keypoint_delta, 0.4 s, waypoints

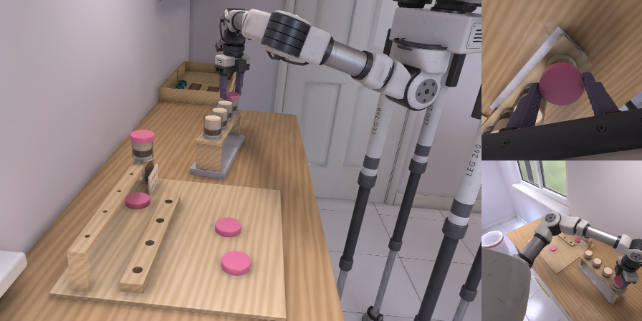R -7 343 1259, 0 100 0, 69 0 72, 57. Base. Camera 515, 3 42 91, 100 -7 0

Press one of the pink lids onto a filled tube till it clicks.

R499515501509499508492499490 B501500500
